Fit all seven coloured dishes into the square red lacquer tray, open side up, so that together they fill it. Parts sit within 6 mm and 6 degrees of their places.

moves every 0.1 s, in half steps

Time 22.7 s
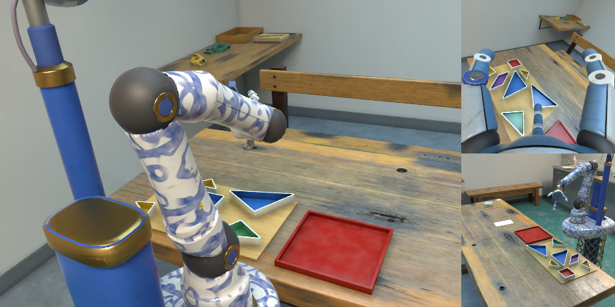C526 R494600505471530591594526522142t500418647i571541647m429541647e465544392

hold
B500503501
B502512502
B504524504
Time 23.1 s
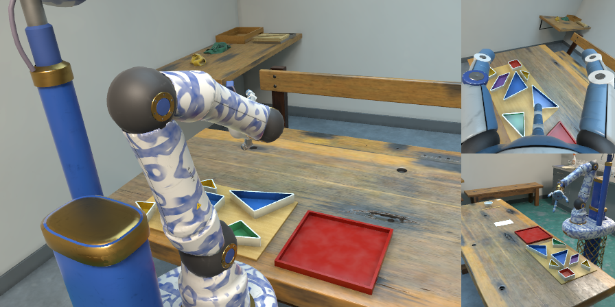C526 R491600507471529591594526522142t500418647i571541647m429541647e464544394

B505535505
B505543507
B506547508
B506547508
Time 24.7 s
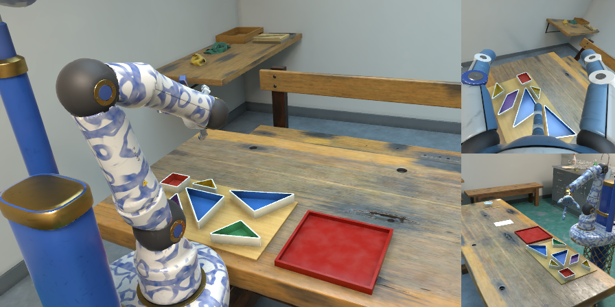C526 R462601529468530590593526525140t500422647i568539647m432539647e438544415

R511534521493502496500t500511500i490494500m510494500
R516554535487504495500t500509499i491495499m509495499
R520572546481506493500t500506500i491495500m509495500
R517580549477506493500t500505500i490495500m510495500
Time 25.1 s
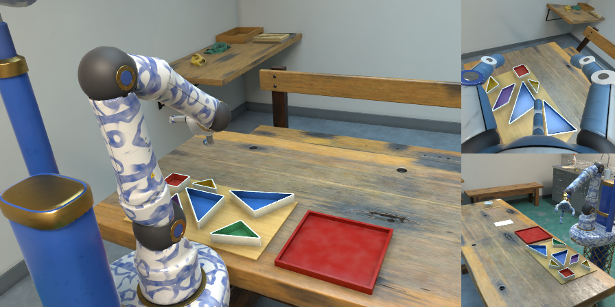C526 R466613536471541587595525520113t500434647i555532647m445532647e445542424

R513582550477508493500t500506500i490494500m510494500
R511582550477508493500t500507500i490494500m510494500
R506578545477508493500t500508500i490494500m510494500
R502576542477508493500t500508500i490494500m510494500
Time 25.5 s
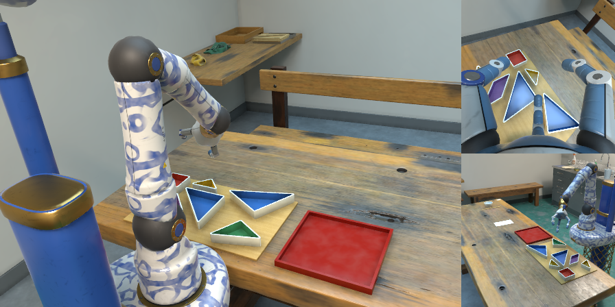C526 R468628545477554581597523513091t500441647i544526647m456526647e454541439

R497574538475508492500t500508500i490494500m510494500
R492570535475508494500t500508500i490494500m510494500
R488566532477508494500t500508500i489494500m511494500
R483562529477508494500t500511500i489494500m511494500
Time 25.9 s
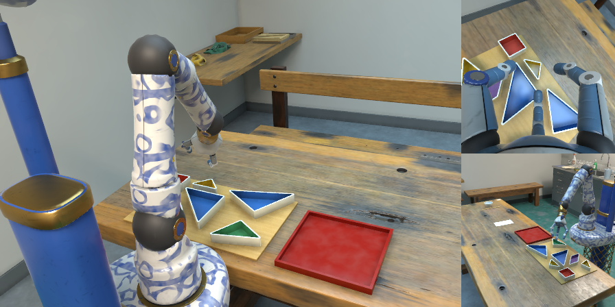C526 R467645553484570570598520503062t500453647i531518647m469518647e459544452

R478560524477508494500t500512500i489494500m511494500
R475556521477506494500t500512500i489494500m511494500
R472552516477506494500t500512500i495497500m505497500
R466550513477506494500t500513500i495497500m505497500
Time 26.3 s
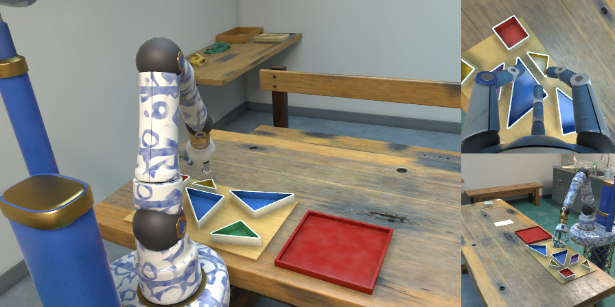C526 R462656556489580559599517496038t500467647i521512647m479512647e460547463

R461546507477508494500t500513500i496498500m504498500
R458544504474508496500t500503499i494496498m506496498
R455540498474508496500t500512494i481489490m519489490
R452538493476508496500t500502499i499499499m502499499
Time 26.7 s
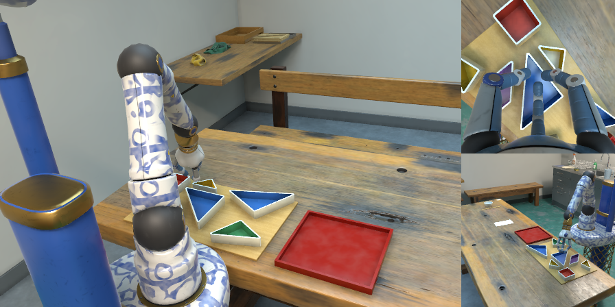C526 R454665557493589545599513489018t500478645i512507644m488507644e447551473

R449532488476508496500t500510497i491495495m509495495
R446528485476506496500t500514494i486492491m513492491
R441526480476506496500t500498503i507504504m492504504
R438524477476508496500t500493505i511507506m489507506
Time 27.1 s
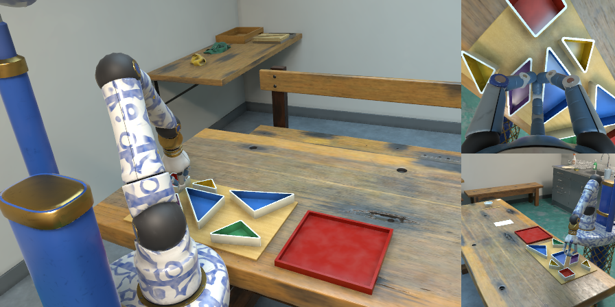C526 R441673553498596527598508482007t500486644i509504643m491504643e433555477

R435518472476508498500
R434514468476506498500t500497501
R433510462476506498500
R433508462476506498500
